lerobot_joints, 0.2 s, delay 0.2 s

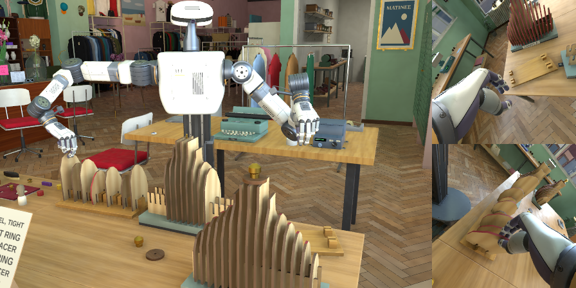R joints 77 103 -100 100 130 -65 -95, 322 -487 200, 0 1 -100, 25 97 1, 2, tips 15 41 124, 21 59 125, 4 58 124, -10 40 67, -22 39 60. L joints 4 43 26 125 44 -100 15, 440 440 293, 0 0 -100, -98 -17 0, 23, tips 15 -28 124, 23 -66 126, 6 -66 125, -10 -40 66, -21 -39 59. Torso joints 768. Base. Camera 1792 227 637, -96 -7 -26, -7 100 -1
{"right_j1.pos": 76.7, "right_j2.pos": 102.7, "right_j3.pos": -99.6, "right_j4.pos": 100.4, "right_j5.pos": 129.7, "right_j6.pos": -64.7, "right_j7.pos": -95.0, "right_grip.pos": 2, "right_thumb_x.pos": 15.4, "right_thumb_y.pos": 41.0, "right_thumb_z.pos": 124.0, "right_index_x.pos": 21.0, "right_index_y.pos": 58.6, "right_index_z.pos": 125.3, "right_middle_x.pos": 3.5, "right_middle_y.pos": 57.5, "right_middle_z.pos": 124.3, "right_ring_x.pos": -9.8, "right_ring_y.pos": 40.2, "right_ring_z.pos": 66.5, "right_little_x.pos": -21.7, "right_little_y.pos": 39.2, "right_little_z.pos": 59.9, "left_j1.pos": 3.7, "left_j2.pos": 42.9, "left_j3.pos": 26.2, "left_j4.pos": 125.2, "left_j5.pos": 43.8, "left_j6.pos": -100.1, "left_j7.pos": 14.6, "left_grip.pos": 24, "left_thumb_x.pos": 14.8, "left_thumb_y.pos": -28.0, "left_thumb_z.pos": 124.5, "left_index_x.pos": 23.4, "left_index_y.pos": -65.6, "left_index_z.pos": 125.7, "left_middle_x.pos": 6.1, "left_middle_y.pos": -65.7, "left_middle_z.pos": 125.1, "left_ring_x.pos": -10.0, "left_ring_y.pos": -40.2, "left_ring_z.pos": 65.9, "left_little_x.pos": -21.3, "left_little_y.pos": -39.3, "left_little_z.pos": 59.1, "t1.pos": 768.3, "forward.pos": 0.0, "left.pos": 0.0, "turn_left.pos": 0.0}

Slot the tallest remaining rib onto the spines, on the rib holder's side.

{"right_j1.pos": 77.8, "right_j2.pos": 104.6, "right_j3.pos": -94.5, "right_j4.pos": 102.1, "right_j5.pos": 128.9, "right_j6.pos": -69.5, "right_j7.pos": -90.9, "right_grip.pos": 0, "right_thumb_x.pos": 14.6, "right_thumb_y.pos": 48.7, "right_thumb_z.pos": 120.9, "right_index_x.pos": 20.8, "right_index_y.pos": 55.8, "right_index_z.pos": 124.3, "right_middle_x.pos": 3.8, "right_middle_y.pos": 53.5, "right_middle_z.pos": 122.3, "right_ring_x.pos": -9.8, "right_ring_y.pos": 40.2, "right_ring_z.pos": 66.6, "right_little_x.pos": -21.3, "right_little_y.pos": 39.5, "right_little_z.pos": 59.2, "left_j1.pos": 3.6, "left_j2.pos": 42.9, "left_j3.pos": 26.2, "left_j4.pos": 125.2, "left_j5.pos": 43.8, "left_j6.pos": -100.1, "left_j7.pos": 14.5, "left_grip.pos": 24, "left_thumb_x.pos": 14.8, "left_thumb_y.pos": -27.0, "left_thumb_z.pos": 124.6, "left_index_x.pos": 22.7, "left_index_y.pos": -65.7, "left_index_z.pos": 125.7, "left_middle_x.pos": 6.1, "left_middle_y.pos": -65.8, "left_middle_z.pos": 125.0, "left_ring_x.pos": -10.5, "left_ring_y.pos": -39.8, "left_ring_z.pos": 66.7, "left_little_x.pos": -21.1, "left_little_y.pos": -39.3, "left_little_z.pos": 59.0, "t1.pos": 768.4, "forward.pos": 0.0, "left.pos": -0.1, "turn_left.pos": 0.0}
